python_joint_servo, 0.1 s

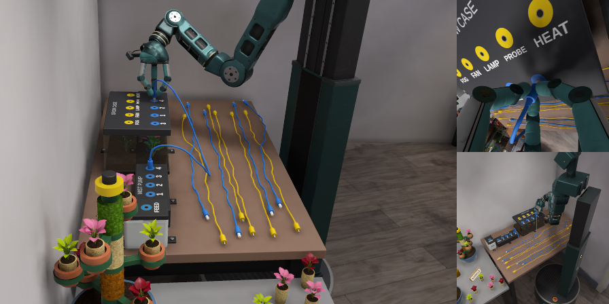R joints 52 16 108 55 -101 149, 407 -189 959, 13 38 -92, -97 -13 -20, 8, tips 0 -12 150, 12 7 151, -11 6 150. Torso joints 722. Base. Camera 954 1228 1529, -46 -77 -45, -88 47 8
arm.servo_j([0.899, 0.284, 1.883, 0.957, -1.764, 2.609])
arm.gripper.move(0.008)
arm.move_thumb(0.000, -0.012, 0.150)
arm.move_index(0.012, 0.007, 0.151)
arm.move_middle(-0.011, 0.006, 0.150)
torso.move(0.722)
base.move(0.000, 0.000, 0.000)

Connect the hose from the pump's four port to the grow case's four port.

arm.servo_j([0.888, 0.274, 1.878, 0.934, -1.754, 2.594])
arm.gripper.move(0.025)
arm.move_thumb(0.001, 0.014, 0.133)
arm.move_index(-0.024, -0.014, 0.115)
arm.move_middle(0.021, -0.007, 0.127)
